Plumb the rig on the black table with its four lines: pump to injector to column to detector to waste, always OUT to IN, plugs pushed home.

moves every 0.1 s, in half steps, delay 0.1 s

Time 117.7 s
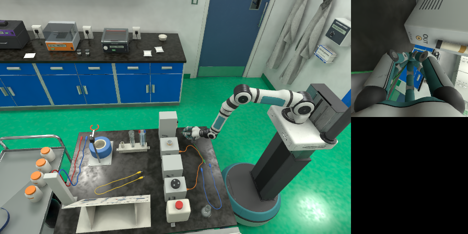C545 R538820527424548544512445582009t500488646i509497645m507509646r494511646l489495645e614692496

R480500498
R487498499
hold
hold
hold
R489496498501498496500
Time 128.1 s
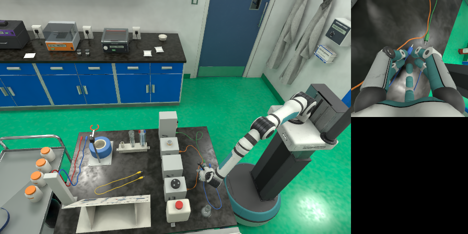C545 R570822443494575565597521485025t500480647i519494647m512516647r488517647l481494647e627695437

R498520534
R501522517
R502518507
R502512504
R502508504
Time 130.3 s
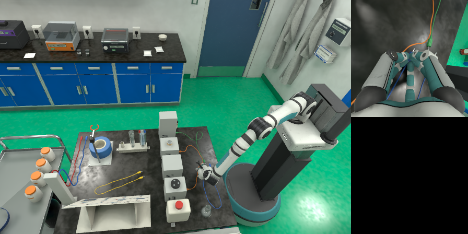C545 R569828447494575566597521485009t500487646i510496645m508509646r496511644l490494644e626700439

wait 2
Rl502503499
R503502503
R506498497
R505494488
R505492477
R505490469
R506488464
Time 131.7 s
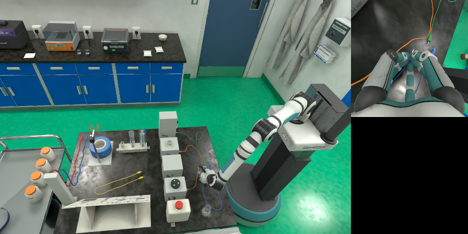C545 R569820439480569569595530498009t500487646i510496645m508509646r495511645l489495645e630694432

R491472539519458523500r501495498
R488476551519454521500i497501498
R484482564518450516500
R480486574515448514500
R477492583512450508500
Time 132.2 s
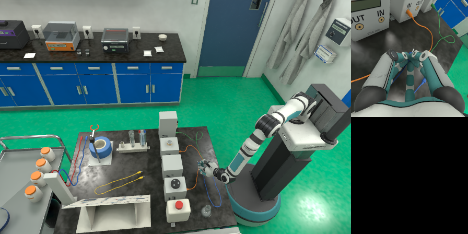C545 R564815453440552561580542543009t500487646i510496645m508509646r495511645l489495645e629686434

R476496584510450504500
R473498584507452498500
R470498585507452496500
R468500587505452491500
R468502587507450487500
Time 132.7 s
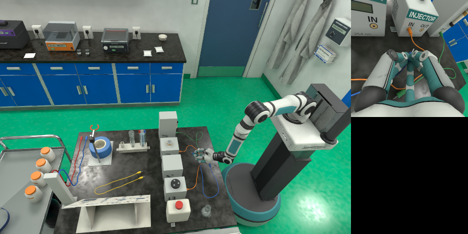C545 R556815474420551533554536576009t500487646i510496644m508509646r495511645l489495645e618681458

R465502585505450483500
R460502581505450480500
R459504571505450477500
R457502561505450474500
R462502547506460476500
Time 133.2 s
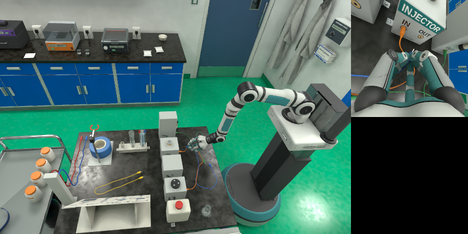C545 R546816492425566499521525595009t500487646i510496644m508509646r494511645l489495645e615676491

R467500532505472483500
R472500518502484489500
R478500509
R486500503
hold
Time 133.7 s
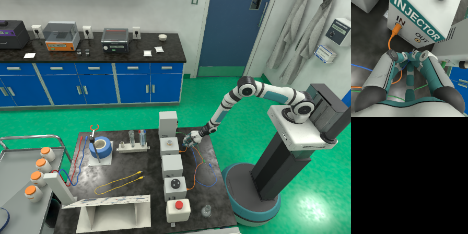C545 R540818497432573491510521597009t500487646i510496644m508509646r494511645l489495645e615676498

hold
hold
R489498498500498500500
R476498497500496500500
R476498497500496500500
R483496498
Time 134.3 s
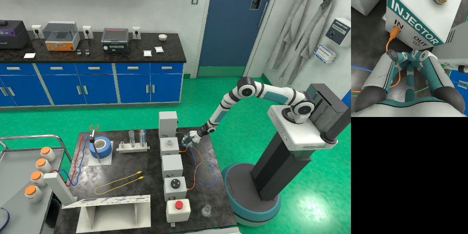C545 R536817496432573490508521597009t500487646i510496644m508509646r494511645l489495645e615677497

R489498498
R489498498
R490498499
R492496500
R494496500l503503498
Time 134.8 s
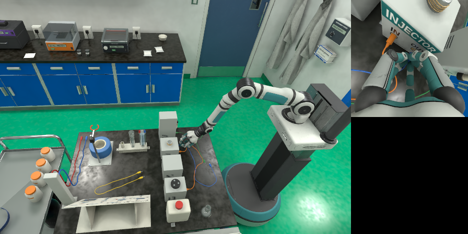C545 R532817496432573490508521597009t500487646i510496644m507509645r494511645l489495645e615678497

hold
hold
R490494499499498510500t500504498i496502498m496495497r503493497l505503497
R483490498496498519500
R481490496496500521500l506504497
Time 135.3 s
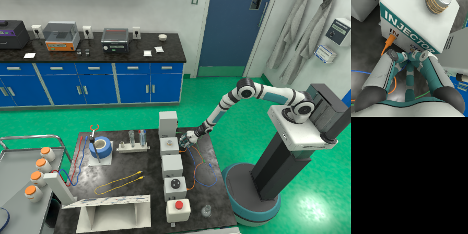C545 R531817495430570489506522597009t500487646i509496644m507509645r493512646l488495645e615680497

R479488496498500520500t500505497i495502497m496494496r505491495l508504496
R474488495499500513500
R472486495
R474486498
R473486500t500501500i500500501m501499499r504494496l506501497
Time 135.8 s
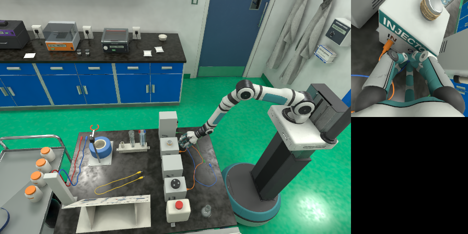C545 R530816495425565488505524597009t500489645i509497644m504508644r491514648l485496647e614681497

R475488501m501499500r504494496l506501497
R479492499i499500500r505494497
R492498500t500501499i499500499m501498500
R504502501
R510504501
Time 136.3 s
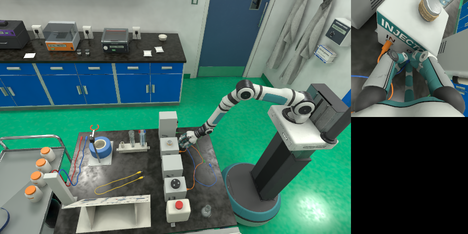C545 R529816495424564488505524597010t500488646i510497645m505509645r490513647l485494647e614682497

R513504501
hold
R507500501
Ri498501499
hold
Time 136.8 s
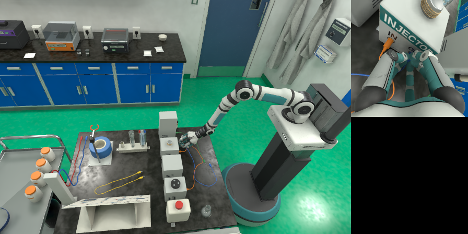C545 R531817495423563488504524597008t500488645i511496645m506508645r493512646l488494646e614682498

Rt500503499i496501498m498497498r503494497l505503498
R508496500t500500499i499500499m500500499r501497498l502502499
R516492501t500495501i505499501m504505501r497501499l496500500
R523488499500508500500t500492501i508498502m506508502r495505500l492499501
R528486496500516500500t500493501i508498501
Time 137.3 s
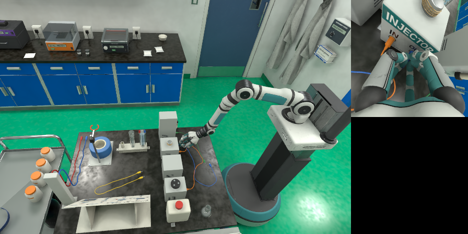C545 R533817496423563488505524597011t500485646i513496645m507510645r492511646l487495645e614680497

R539482487500526497500m504505501
R554482477500534494500i503499500
R567482461500540494500
R576484448500546494500
R580488438500546494500
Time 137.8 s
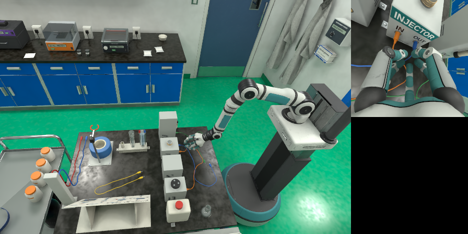C545 R547813489425566510533524591024t500480646i519494646m512517646r488516646l481494647e615671481

R580492432500546494500
R577496429500544494500
R577500427498544496500
R572502425498544496500
R571504424497544494500
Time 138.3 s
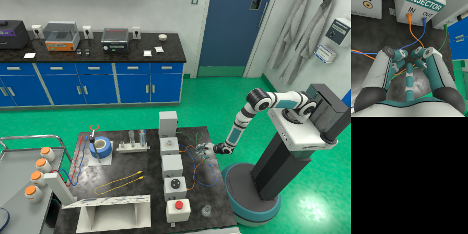C545 R567812471438569537568523570025t500480646i519494646m512517646r488516646l481494647e623668451

R568508424496544496500
R565510427496546496500
R561514431494550495500
R556520437494552495500
R544522453494548495500
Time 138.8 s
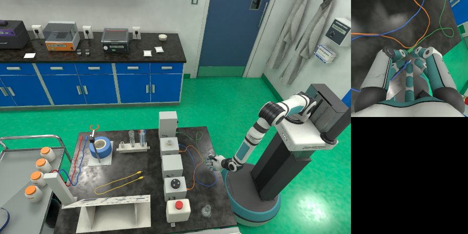C545 R585815452461573556591522534025t500480646i519494646m512517646r488516646l481494647e632672433

R529522472494540497500
R514520488496526499500
R507520498499512499500
R503514503
hold
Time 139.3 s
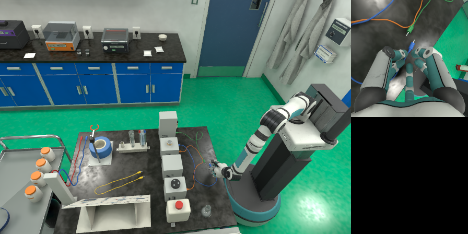C545 R591821447478575562597521510025t500480646i519494646m512517646r488516646l481494647e633679430

hold
R494496519
R486498539
R483504547
R485512543
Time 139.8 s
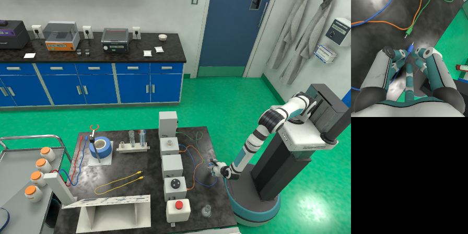C545 R589821452478575562597521509025t500480646i519494646m512517646r488516646l481494647e630678434

R490520531
R495522517
R500518508
R500512503499502501500
R501508501
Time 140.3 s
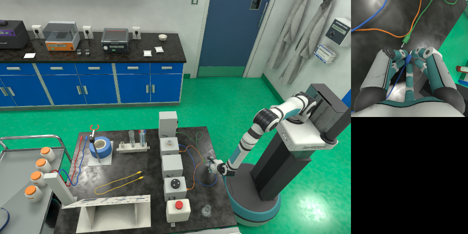C545 R586826458478575562597521509024t500480646i519494646m512517646r490516646l482494646e627683437

R502504504500500500500r497501501l497500501
hold
R502502504r495501502l495500502
Rr494501502l494500502
Rt500503500i498501500m498498500r498499502l499501502
R502506504t500505500i496501500m497496500r499497501l501501501
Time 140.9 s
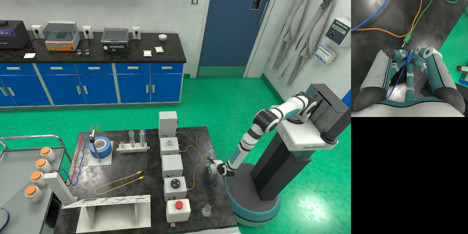C545 R586827458478575562597521509023t500480646i519494646m512517646r491516645l484494645e627683437

Rr500497501
R503506503t500505500i496501500m497496500r497501501l502502501
R503506503t500505500i496501500m497496500l496501502
R502506504i496501500m497496500
R502506504t500501499i498500499m499498499r497500501l498502501
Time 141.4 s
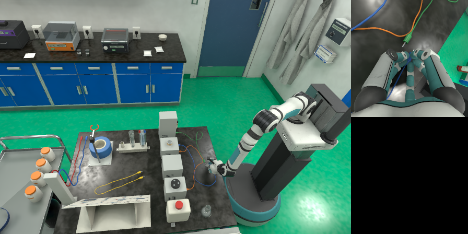C545 R586828458478575562597521509012t500487647i514495647m509512647r494513644l489494645e627684437

Rt500502498i497501498m498497497r498497501l501503500
hold
Rt500503499i497501499m497497498r498497501l501503500
Rt500503499i497501499r498497500
hold
hold
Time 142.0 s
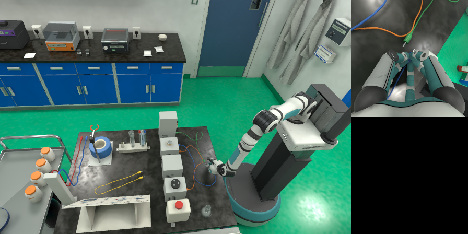C545 R586828457478575562597521509009t500487646i512496646m508509646r496512644l490494644e627684437

R502494507499498501500
R502482510499492504500
R498468517499482513500t500504498i496502498m496497497r500496499l503503498
R494458524498474520500
R487454534498468523500r501495498
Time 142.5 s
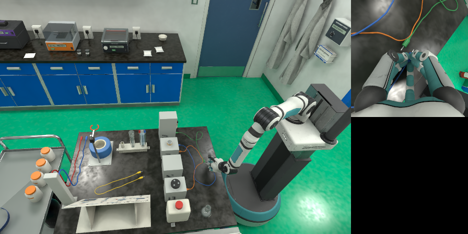C545 R585822461465574558594529520009t500488646i511496645m507509645r494512646l489495645e628677438

R482452543498466523500m498497498
R478452550498466520500
R472452559496464519500
R467452568498462517500
R462450574499462516500
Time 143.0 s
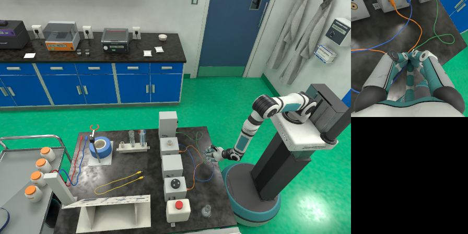C545 R577809475436566540576545547008t500488646i510496645m507509645r494512646l489495645e623666452

R457450578500462514500
R456452582502462510500
R456452585503462508500
R452454584503464506500
R452456584506464503500
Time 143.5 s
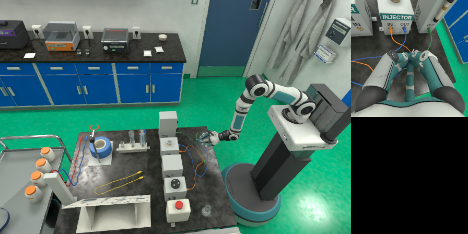C545 R565797496421560517552549570008t500488646i510496645m506509645r494512646l489495645e619657485

R449456584508464500500
R448456582510464498500
R443458581511464494500
R443462578514464491500
R440464573519462488500
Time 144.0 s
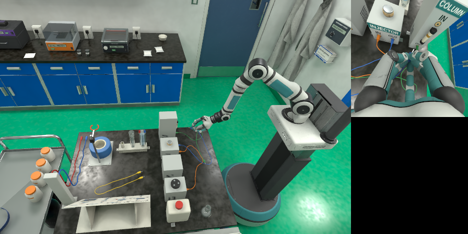C545 R550786517422562496528540588008t500488646i510496645m506509645r494512646l489495645e627649510

R443468564522462485500
R448474550522470485500
R457484531518478487500
R469492515511488491500
R479496505
